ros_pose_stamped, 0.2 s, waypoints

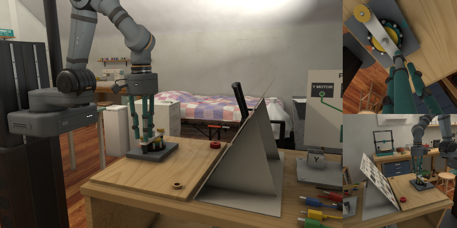R 478 -7 93, 0 0 -100, 99 16 0, 33. Base. Camera 891 -716 330, -40 90 -20, 92 40 -2
pose: {position: {x: 0.4784, y: -0.0075, z: 0.0927}, orientation: {x: 0.647, y: 0.763, z: 0.000, w: 0.002}}
gripper: {position: 0.0331}
base: {forward: 0.0000, left: 0.0000, turn_left: 0.000}

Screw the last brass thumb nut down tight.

pose: {position: {x: 0.4784, y: -0.0075, z: 0.0927}, orientation: {x: 0.497, y: 0.868, z: 0.000, w: 0.002}}
base: {forward: -0.0002, left: 0.0000, turn_left: 0.000}
